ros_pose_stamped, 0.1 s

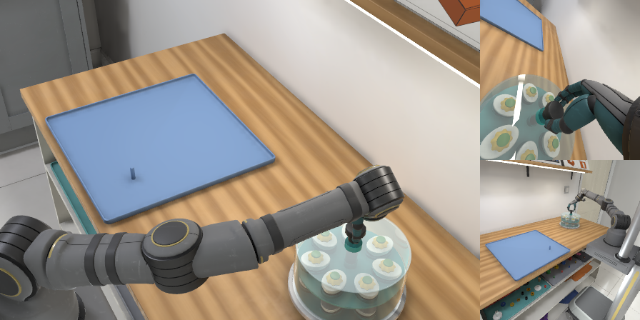R 609 -153 171, 0 0 -100, 63 78 0, 35, tips 13 15 105, 20 63 105, 6 63 105. Base. Camera 12 -769 1021, 38 67 -64, 87 -50 0
pose: {position: {x: 0.6091, y: -0.1529, z: 0.1712}, orientation: {x: 0.332, y: 0.943, z: -0.001, w: 0.000}}
gripper: {position: 0.0348}
thumb: {thumb_x: 0.0127, thumb_y: 0.0153, thumb_z: 0.1047}
index: {index_x: 0.0201, index_y: 0.0628, index_z: 0.1054}
middle: {middle_x: 0.0057, middle_y: 0.0625, middle_z: 0.1054}
base: {forward: 0.0000, left: 0.0000, turn_left: 0.000}

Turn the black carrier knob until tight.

pose: {position: {x: 0.6088, y: -0.1537, z: 0.1717}, orientation: {x: 0.448, y: 0.894, z: -0.001, w: 0.000}}
gripper: {position: 0.0175}
thumb: {thumb_x: 0.0126, thumb_y: 0.0188, thumb_z: 0.1047}
index: {index_x: 0.0201, index_y: 0.0578, index_z: 0.1054}
middle: {middle_x: 0.0057, middle_y: 0.0575, middle_z: 0.1054}
